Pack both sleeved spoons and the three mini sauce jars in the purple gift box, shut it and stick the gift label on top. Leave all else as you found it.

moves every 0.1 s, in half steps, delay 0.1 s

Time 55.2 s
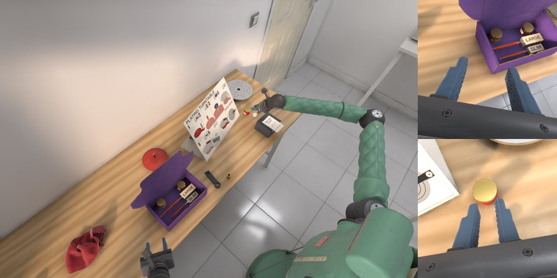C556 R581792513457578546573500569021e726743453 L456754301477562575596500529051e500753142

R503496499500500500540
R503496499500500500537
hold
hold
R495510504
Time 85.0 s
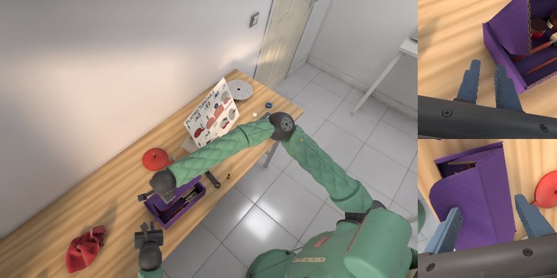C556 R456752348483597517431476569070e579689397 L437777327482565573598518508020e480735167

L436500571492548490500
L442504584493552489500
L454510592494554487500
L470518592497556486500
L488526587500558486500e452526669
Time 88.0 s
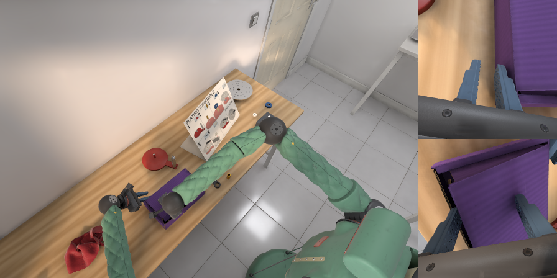C556 R459786344478595522432469567071e575699399 L432799366561564546560500420020e459744230

R503500499500500500496
R503500499500500500509
hold
R503498499498500499500
hold
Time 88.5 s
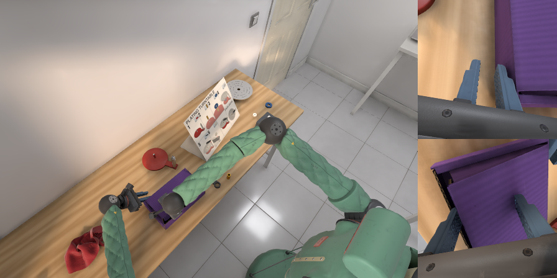C556 R459787344478595523433468567071e575699399 L432799366561565546560500420020e460744230

hold
R511504493495500497525
R521510485491498492500
R524518484487498487500
R521522485483498482500
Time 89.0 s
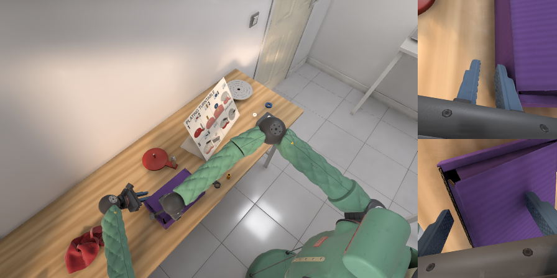C556 R461788343480596519432472568097e575700400 L432799366561565546560500420020e460744230

R515530491485500486500
R509530494491500492500
R507518497496500495500
hold
hold
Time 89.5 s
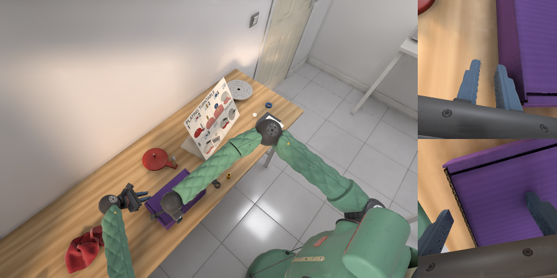C556 R464794341489599511429485569097e573707403 L432799366561565546560500420020e460744230

hold
R506466499
R510432504497500501500
R527418532500502519500
R553434562503502537500e586452573
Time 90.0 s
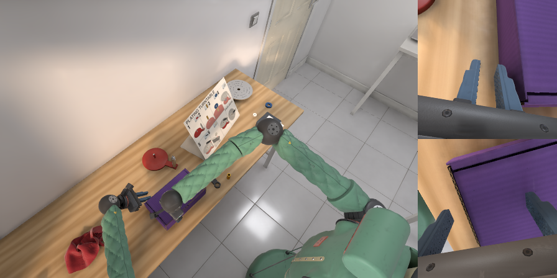C556 R464786342488599510429484569096e579701406 L432800366561564546560500420020e460744230

R576452581502500549500e614454593
R588468586504500550500e622468596
R591484584505500544500e615488587
R592490582508500536500e612502581
R595498582509500527500e609510571
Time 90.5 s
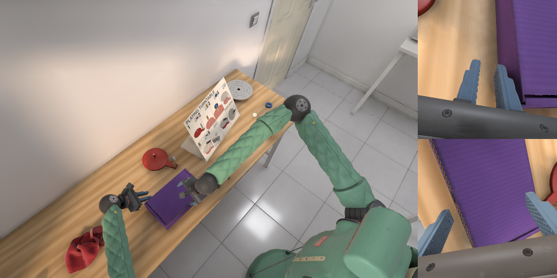C556 R485777363449585514443454568096e613691431 L432799366561565546560500420020e460744230

R594500583510502521500e605512562
R598500588511502516500e607516558
R598502588512502510500e604520552
R600502592515504507500e606518546
R599502591514504504500e607516537
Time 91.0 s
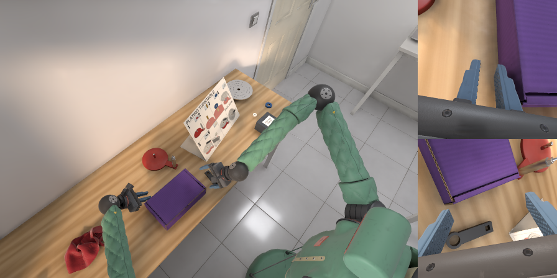C556 R510777386436573523452439563096e644693446 L432799366561565546560500420020e460744230

R597500590515504502500e609518533
R600500589515504502500e612524528
R600500589514504500500e614524522
R601500590514504500500e620528517
R601498590514504500500e623532511
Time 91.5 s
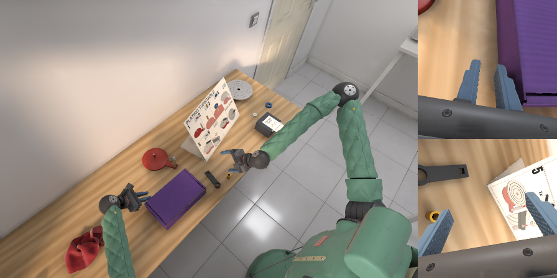C556 R535778410435568534456430556096e677698452 L432799366561565546560500420020e460744230

R601498587514504500500e622536506
R604498587514504500500e628542500
R607498585514504500500e632550494
R606496579513506499500e631556488
R607496577513506499500e630566481
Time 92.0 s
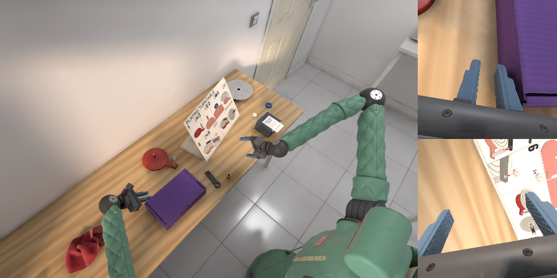C556 R562778433436563545457423548096e715710451 L432799366561565546560500420020e459744230

R611498575513504499500e634580471
R613498572512504500500e638592462
R608498561509504501500e623596455
R604498556509502501500
R598500548509502501500
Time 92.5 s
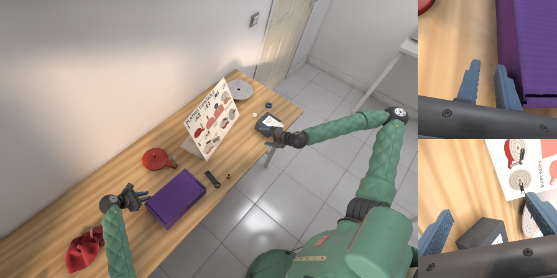C556 R590778452438558553459419541096e753737439 L433799366561565546560500420020e459745231

R596502542507502500500
R599500539506502502500e584604428
R607500537506504502500e585602414
R613502534
R592500523503502502500
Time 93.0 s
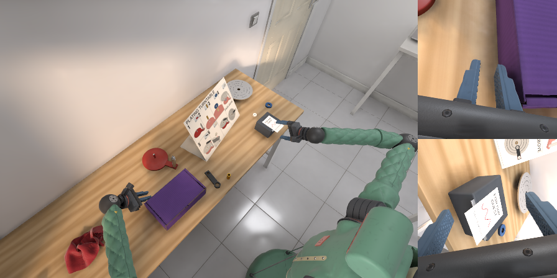C556 R617779463438554557460416537096e778769416 L432799367561565546560500420020e459745231

R559498511
R530498505
hold
R498498499
hold
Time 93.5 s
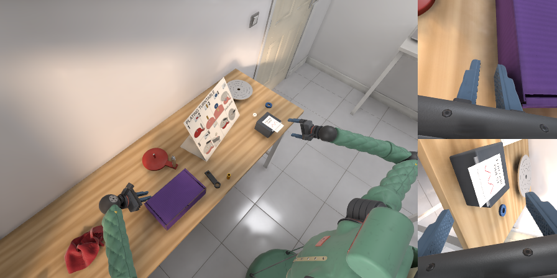C556 R628779466438553558461415537096e783775408 L432799366561565546560500420020e459745231

hold
hold
R499496494
R499496494
R499496494
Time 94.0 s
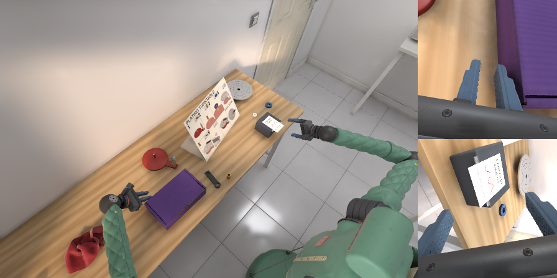C556 R628779466438553558461415537096e783775408 L433799366561565546560500420020e459745231

hold
hold
R498498499502500501466
R483514513
R467530526e473446547
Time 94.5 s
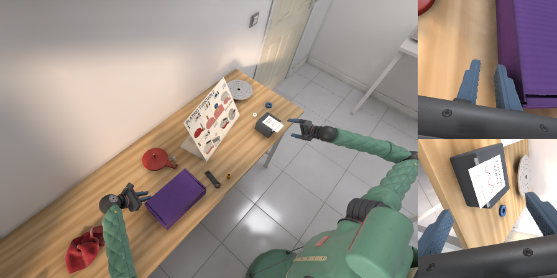C556 R627779466438553558462415536096e782774410 L433799366561565546560500420020e459745231

R456538536e463430559
R454538539e459428561
R463530533
R474520522
R487506509
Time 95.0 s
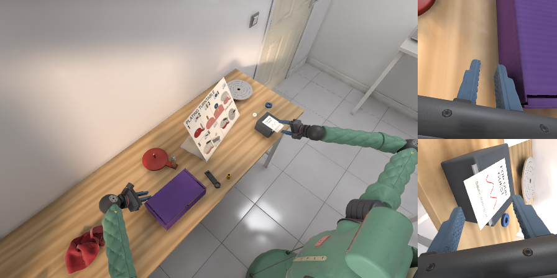C556 R617789475438553558462415536062e776762420 L432799367561565546560500420020e459745231

hold
hold
hold
hold
hold
hold
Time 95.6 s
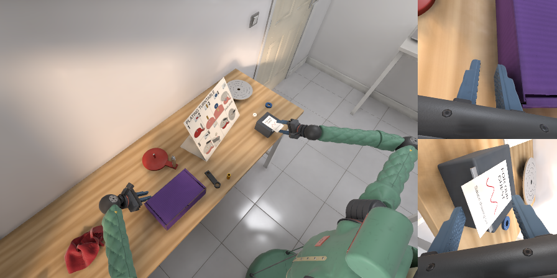C556 R615790476438553558462415536062e774760422 L432799366561565546560500420020e459745231

R501496498
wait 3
R499496497500500500460 L501498498501500498480
R499496497500500500460
R501496498500500500460
R500496500500500500464
L499498497
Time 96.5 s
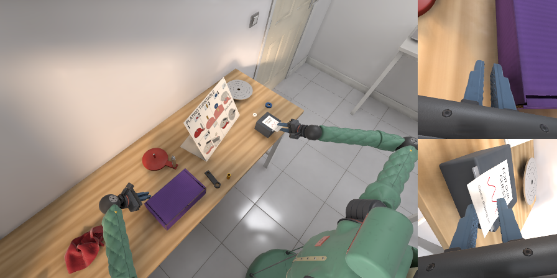C556 R616790476438553558461415536008e774760422 L433799367562564546560500420000e459745231

hold
R498486499
R493466503
R489446507
R486432510
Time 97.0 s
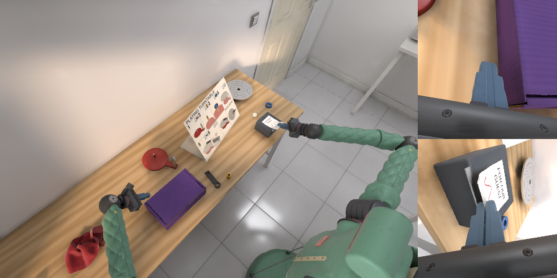C556 R614786478438553558462415536000e773759423 L433799367562564546560499420000e459745231

R487416506
R488394497
R469404474
R435440445
R411474424
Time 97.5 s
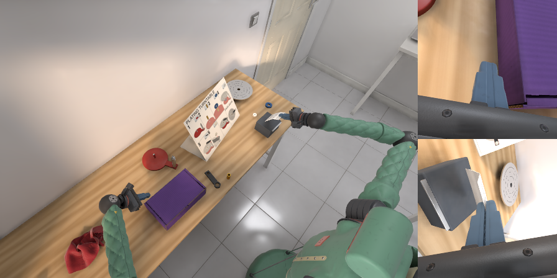C556 R608764475438553558461415537000e765751431 L433799366561564546560499420000e459745231

R400492418e403420571
R401496416e388412569
R403494415e376412566
R403498415e364414561
R401498416
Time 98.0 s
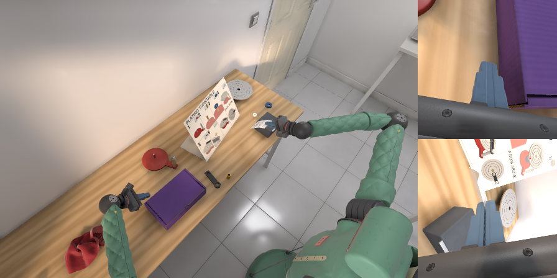C556 R582763454438553558461415536000e737730447 L432799367562564546560499420000e459745231

R400498415
R400500415500500500500e335432540
R403498417e335438528
R401496416e332444519
R403498415e333452510
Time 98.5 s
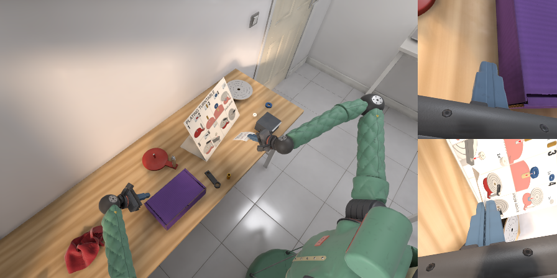C556 R556763433439553558461415536000e698712456 L432799366562564546560499420000e459745231

R401498416e334460501
R401498416e333468491
R403498417e339472481
R403498417e342478473
R405496418e349484466
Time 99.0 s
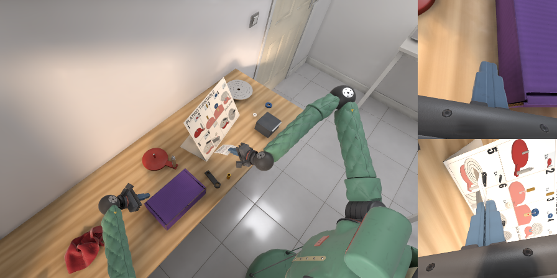C556 R529764410439553558461415536000e656702452 L432800366562564546560499420000e459745230

R407498420e356492461
R405498421e361496455
R402498419 L504480500501498503500
R405498418 L503454502501494503500
R407498420500502500500e373510439 L516428494500490500500e501474487
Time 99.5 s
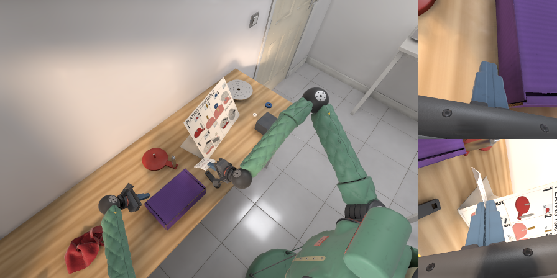C556 R503764389439553558461415537000e621699440 L432797366561564547561500421000e460743229

R405496418e377508432 L539414475500484500500e507464452
R407496420e386512430 L550416463500482500500
R408496418e391518429 L545428467500484500500
R417498429e406522436 L529454480500490500500
R436500448e427522447 L513480494
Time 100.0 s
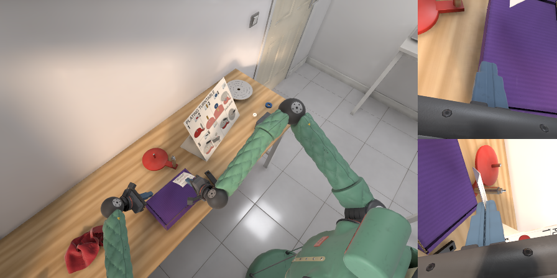C556 R477764367440553559461415537000e593700421 L441778360554564555571500430000e462734213

R457500471e451520465
R484496488e476512482
R501494498
hold
hold
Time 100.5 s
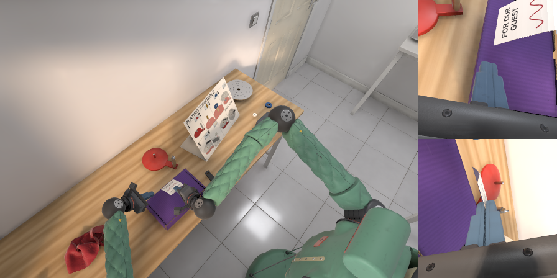C556 R470765361439553559461415537000e588700417 L441778360553564555572500430000e463734213

R503498499
hold
R503500502
hold
R506498502 L504496500
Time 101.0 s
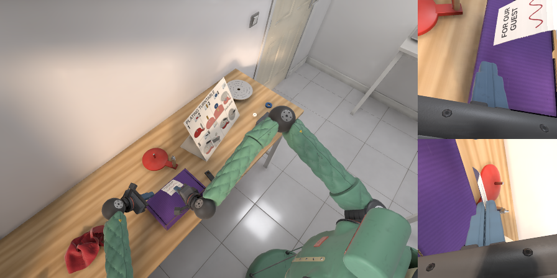C556 R470765361439553559461415537000e588701417 L441778360554564555572500430000e463734213

hold
hold
R501528498
R498556496
R502566494
